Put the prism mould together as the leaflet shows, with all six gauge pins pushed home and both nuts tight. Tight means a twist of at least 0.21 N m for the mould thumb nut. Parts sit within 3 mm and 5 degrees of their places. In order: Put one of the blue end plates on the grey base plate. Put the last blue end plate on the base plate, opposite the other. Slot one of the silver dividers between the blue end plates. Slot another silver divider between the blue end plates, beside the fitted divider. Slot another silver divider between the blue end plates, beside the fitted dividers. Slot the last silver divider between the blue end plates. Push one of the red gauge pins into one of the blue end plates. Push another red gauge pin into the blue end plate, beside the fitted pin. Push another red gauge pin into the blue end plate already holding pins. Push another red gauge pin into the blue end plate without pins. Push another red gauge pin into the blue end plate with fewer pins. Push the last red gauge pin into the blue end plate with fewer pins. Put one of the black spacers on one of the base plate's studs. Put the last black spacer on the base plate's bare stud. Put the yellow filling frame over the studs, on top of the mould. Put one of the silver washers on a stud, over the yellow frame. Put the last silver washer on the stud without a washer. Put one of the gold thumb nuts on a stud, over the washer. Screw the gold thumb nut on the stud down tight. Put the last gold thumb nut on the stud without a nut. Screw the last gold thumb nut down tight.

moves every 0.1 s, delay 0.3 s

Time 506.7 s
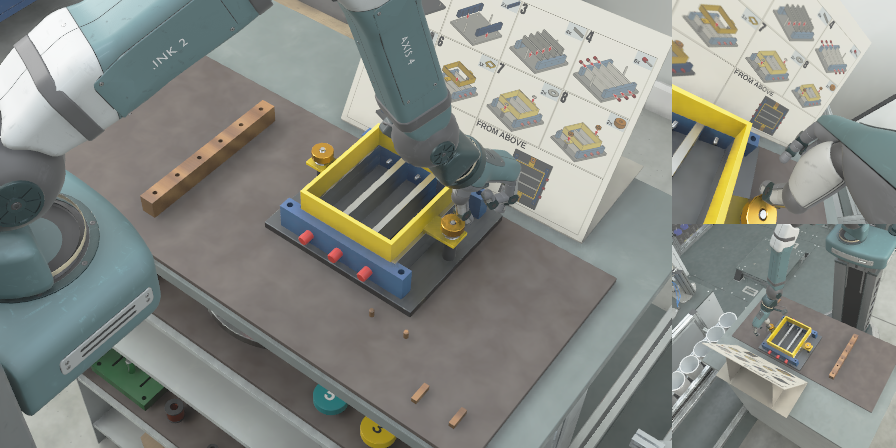C548 R545751476501600500587499549017t518528623i515575625m507543574e490618442

R485501493t499490501
R484502499500498500500t502490501
R485501505500497500500t504493501
R489500510500497500500t505496501
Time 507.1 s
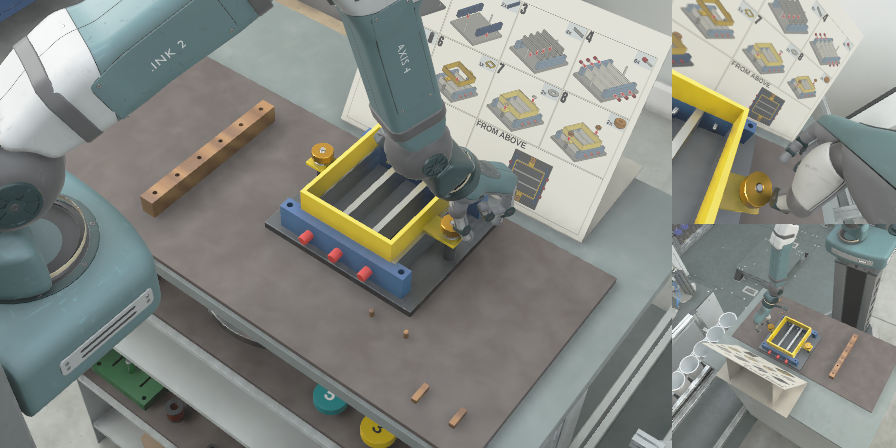C548 R542751471501600500588499547020t509524623i515575625m507543574e490617440

R494500513500497500500t507499501
R500500515500497500500
R506500514t504504500
R511500511t504507500
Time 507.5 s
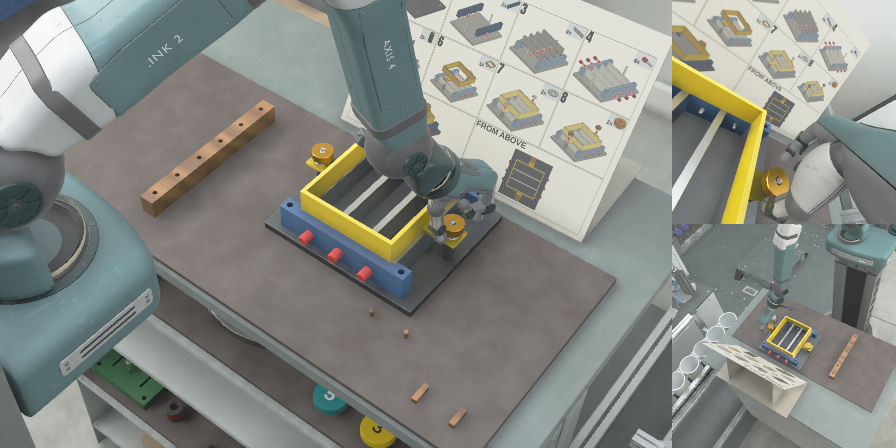C548 R537751474501600500586499551031t512514624i515575625m507543574e488616441

R516500507t502510500
R517500501500502500500t499512499
R517500495t494513499
R512500490500503500500t492509499
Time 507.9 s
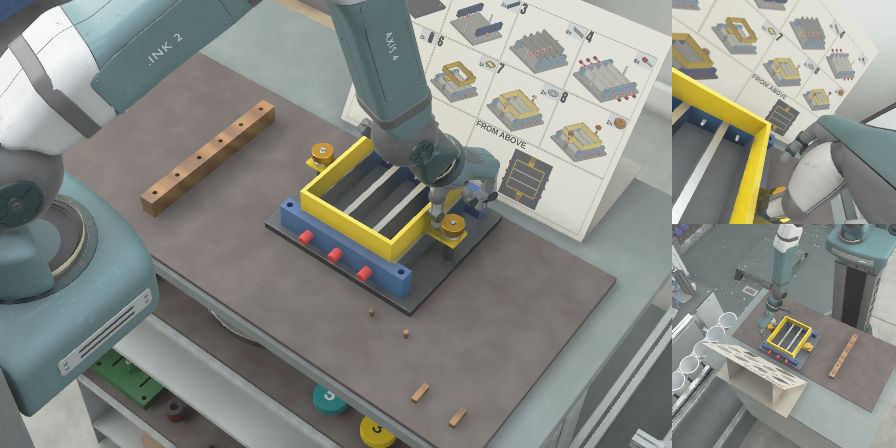C548 R539751479501600499585500552035t520509625i515575625m507543574e488617444

R506501485500503500500
R498501484500502499500t489498500
R492501486500502499500t492494500
R488502489500501500500t494492501
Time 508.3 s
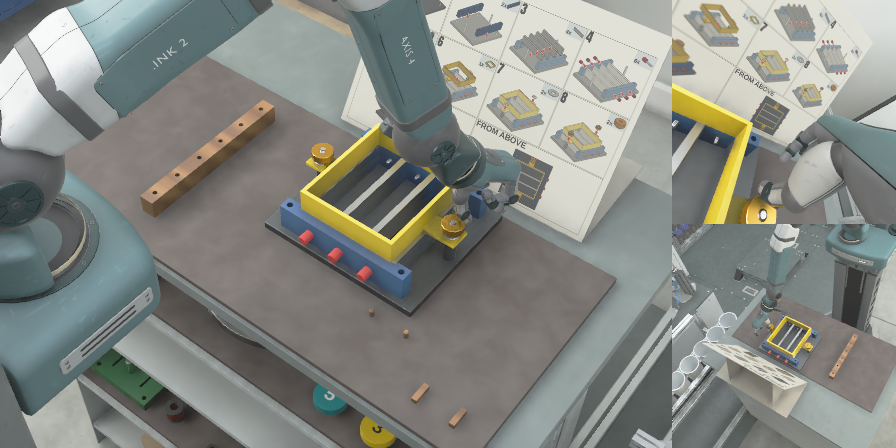C548 R545751476501600500587500549018t520527623i515575625m507543574e490618442

R485502493t498490501
R484501499500498500500t500490501
R485500505500497500500t503492501
R489501510500497500500t506495501
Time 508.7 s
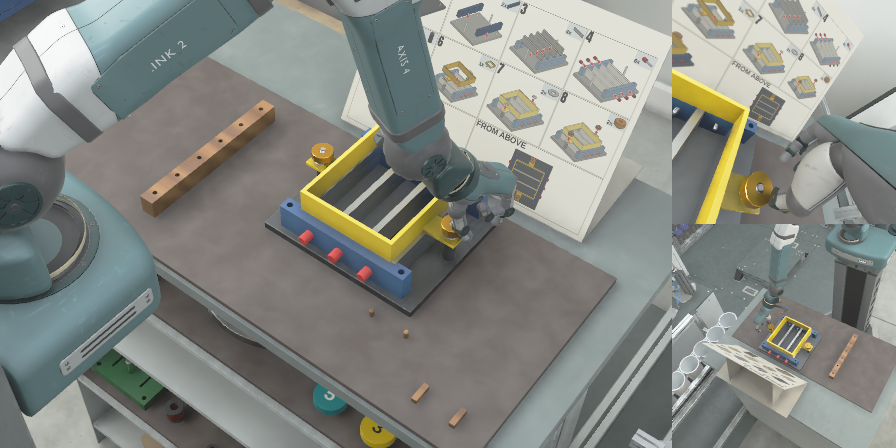C548 R542751471501600500588499547020t510525623i515575625m507543574e490617440

R494501513500497500500t506498501
R501500515500497500500t505501500
R506500514t504503500
R511500511t503507500
